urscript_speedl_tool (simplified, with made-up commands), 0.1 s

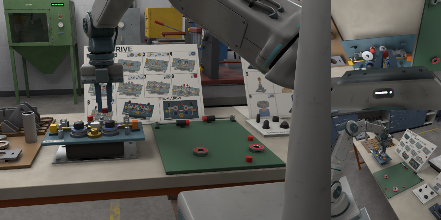R -171 239 896, 1 100 -1, 99 -1 14, 15. Base. Camera 358, 0 27 96, 100 1 0

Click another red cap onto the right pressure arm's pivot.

speedl(in_tool([0.016, -0.018, 0.017, 0.00, 0.00, 0.00]), a=5)
rq_move(237)
set_base([0.000, 0.000, 0.00])
